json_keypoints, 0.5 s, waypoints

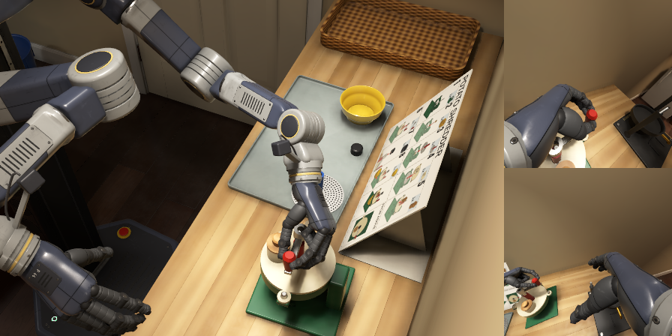R 525 -319 1219, 31 59 -74, 88 -47 -1, 96, tips 15 -12 123, 21 106 124, 4 106 125, -13 107 122, -28 104 102. L 682 -81 1058, -17 -73 -66, -98 20 2, 15, tips 14 -31 124, 24 -60 125, 7 -61 125, -10 -43 56, -22 -42 50. Base. Camera 917 -597 1997, -33 55 -77, 87 48 -3
{"right": {"points": [487.2, -390.7, 1308.3, 473.4, -292.1, 1219.7, 575.9, -346.5, 1219.1], "thumb": [14.9, -12.0, 123.1], "index": [21.1, 105.7, 124.2], "middle": [4.0, 106.3, 125.3], "ring": [-12.5, 106.7, 121.6], "little": [-28.1, 104.4, 102.2]}, "left": {"points": [702.2, 6.6, 1137.5, 665.0, -77.7, 1058.7, 699.0, -84.7, 1057.9], "thumb": [14.4, -31.1, 124.0], "index": [23.8, -60.4, 125.1], "middle": [7.4, -61.4, 125.1], "ring": [-10.1, -43.2, 55.5], "little": [-22.1, -42.1, 50.5]}, "base": [0.0, 0.0, 0.000]}

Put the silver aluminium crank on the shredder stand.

{"right": {"points": [487.0, -390.1, 1308.6, 473.2, -291.6, 1219.9, 575.6, -346.1, 1219.4]}, "left": {"points": [701.1, 6.6, 1128.7, 671.7, -79.3, 1049.5, 691.5, -83.2, 1048.9], "thumb": [18.3, -58.2, 113.0], "index": [20.7, -45.1, 119.4], "middle": [5.2, -48.8, 119.1], "ring": [-10.4, -42.6, 55.7], "little": [-21.3, -41.2, 50.9]}, "base": [-0.3, 0.1, 0.000]}
